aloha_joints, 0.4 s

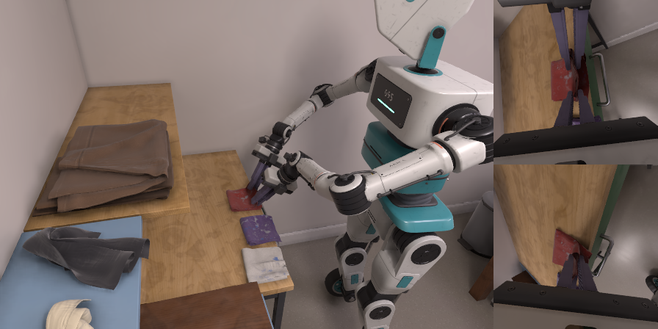R joints 29 52 -57 102 -128 39 119, 506 -178 792, 48 43 -77, -81 -12 -57, 12. L joints 64 5 -103 84 -150 60 13, 501 -98 790, 51 -24 -82, -86 -12 -50, 13. Torso joints 409. Base. Camera 656 825 1575, -10 -83 -55, -99 10 3
[1.121, 0.086, -1.790, 1.466, -2.613, 1.051, 0.221, 0.10, 0.502, 0.911, -0.989, 1.784, -2.234, 0.677, 2.068, 0.09, 0.409, 0.000, 0.000, 0.000]

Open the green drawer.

[1.120, 0.107, -1.804, 1.605, -2.714, 1.157, 0.310, 0.16, 0.421, 1.002, -0.949, 1.907, -2.298, 0.625, 2.124, 0.16, 0.409, 0.000, 0.000, 0.000]
